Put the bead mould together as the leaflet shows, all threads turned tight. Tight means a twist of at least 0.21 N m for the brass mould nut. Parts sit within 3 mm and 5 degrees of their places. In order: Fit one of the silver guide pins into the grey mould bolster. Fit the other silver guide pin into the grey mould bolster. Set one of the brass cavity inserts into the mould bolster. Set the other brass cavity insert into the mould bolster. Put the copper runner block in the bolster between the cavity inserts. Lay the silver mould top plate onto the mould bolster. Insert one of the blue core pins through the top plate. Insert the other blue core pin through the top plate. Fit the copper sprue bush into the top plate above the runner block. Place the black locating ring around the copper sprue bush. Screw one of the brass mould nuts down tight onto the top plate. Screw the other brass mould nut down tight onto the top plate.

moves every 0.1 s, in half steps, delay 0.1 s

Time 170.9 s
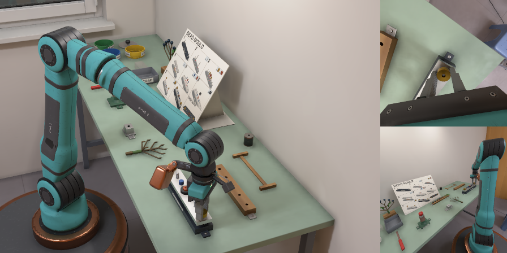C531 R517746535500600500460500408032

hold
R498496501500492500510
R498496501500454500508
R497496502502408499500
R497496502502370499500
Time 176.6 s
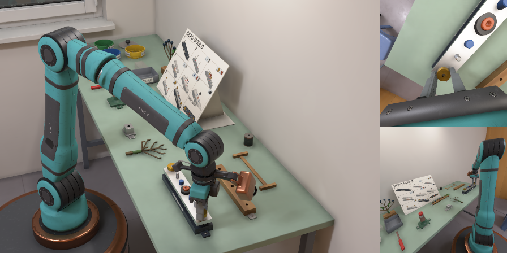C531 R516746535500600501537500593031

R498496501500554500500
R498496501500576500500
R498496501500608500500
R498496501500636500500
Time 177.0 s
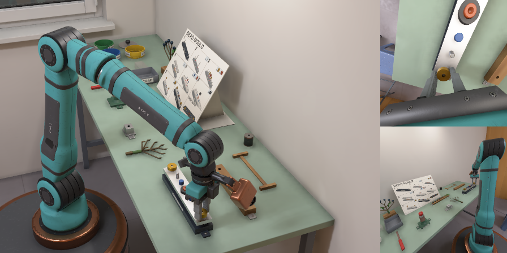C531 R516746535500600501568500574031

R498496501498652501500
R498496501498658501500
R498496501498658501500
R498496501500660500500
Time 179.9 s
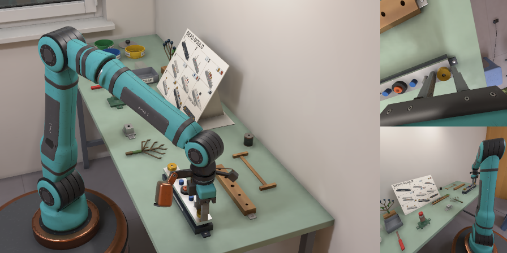C531 R516746535500600500543500410039

R498498501500340500500
R498498501500340500500
R497498500500342497500
R497496500500342497500
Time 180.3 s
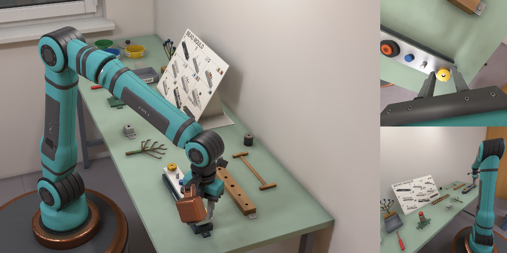C531 R517746535499600500596501472039

R497496500500342497500
R497496502499340498500
R497498502499340498500
R497498502500340500500
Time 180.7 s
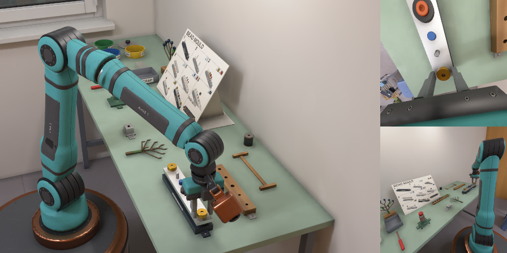C531 R516746535500600500585500552039

R498498501502340499500
R498496501502340499500
R498496501502340499500
R498496501502342499500
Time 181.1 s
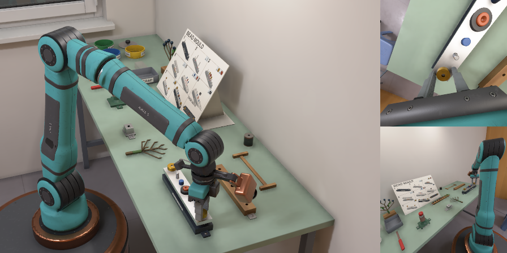C531 R516746535500600500518500598039

R498498501500342500500
R497498500500342500500
R497498500500340500500
R497496500502340499500
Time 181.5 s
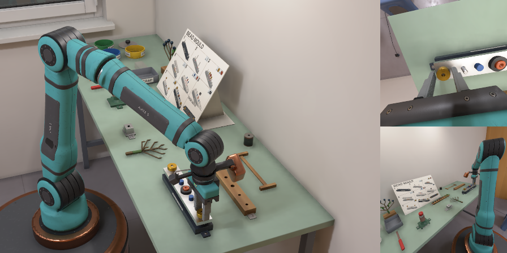C531 R516746535500600500439500580039

R498496501502340499500
R498496501500340500500
R498498501500340500500
R498498501500340500500
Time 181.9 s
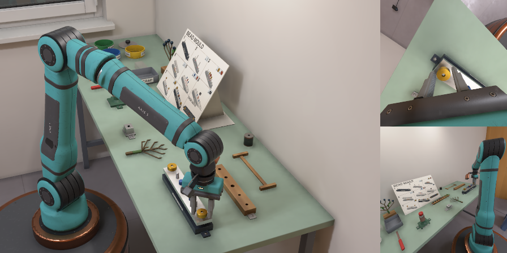C531 R516746535500600500400500508039

R498498501500348500500
R498498501500388500500
R498496501500434500500
hold
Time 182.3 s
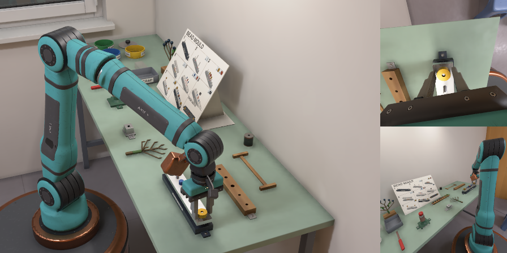C531 R516746535500600501421501439039

R498496501500490500500
hold
hold
hold
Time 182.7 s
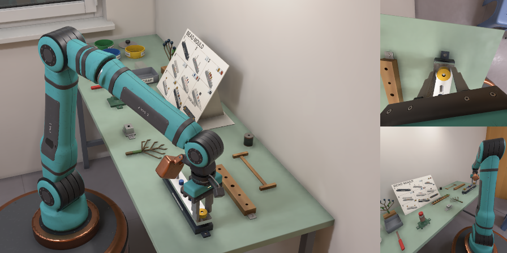C531 R517746535500600501426501433039

R498498501500548500489
R498498501500594500500
R498498501498634501500
R498498501498652501500
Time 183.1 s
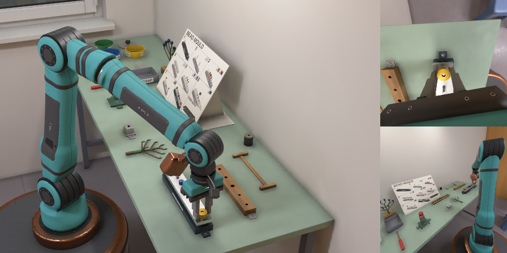C531 R516746535500600501407500462031

R498498501500656500500
R498498501500654500500
R498498501500628500500
R498498501500598500500
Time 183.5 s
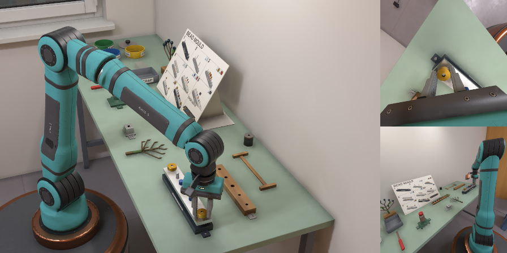C531 R516746535499600500405499532031

R498498501499572498500
R498496501499560498500
R498496501499554498500
R498496501500556500500
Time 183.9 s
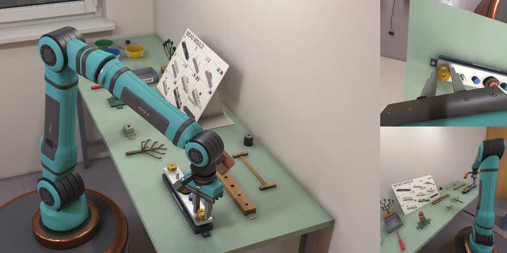C531 R516746535499600500428499570031

R498496501500580500500
R498496501500610500500
R498496501499638498500
R498496501499652498500
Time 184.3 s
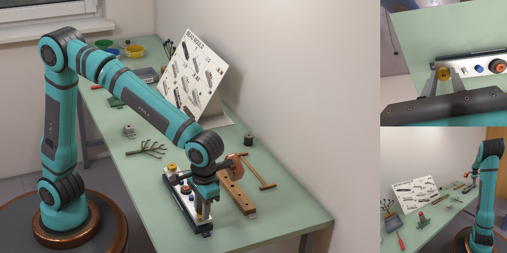C531 R516746535499600501470499595031

R498496501499658498500
R498496501500656500500
R498496501500630500500
R498496501500600500500
